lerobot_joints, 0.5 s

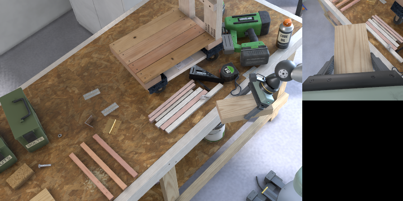R joints -2 -14 18 115 33 50 130, 403 241 1155, 35 50 -79, 82 -57 0, 89. Torso joints 442. Base. Camera -33 961 2347, 49 -33 -80, -68 -72 -12
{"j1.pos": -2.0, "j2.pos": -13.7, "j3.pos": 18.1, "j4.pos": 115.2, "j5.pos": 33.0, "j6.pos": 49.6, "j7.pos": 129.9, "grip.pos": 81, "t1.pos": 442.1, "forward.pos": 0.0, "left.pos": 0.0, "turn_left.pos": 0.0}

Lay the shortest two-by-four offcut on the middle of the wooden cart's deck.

{"j1.pos": -1.9, "j2.pos": -13.6, "j3.pos": 18.1, "j4.pos": 116.6, "j5.pos": 33.8, "j6.pos": 48.3, "j7.pos": 128.7, "grip.pos": 71, "t1.pos": 486.6, "forward.pos": -0.1, "left.pos": 0.0, "turn_left.pos": 0.0}
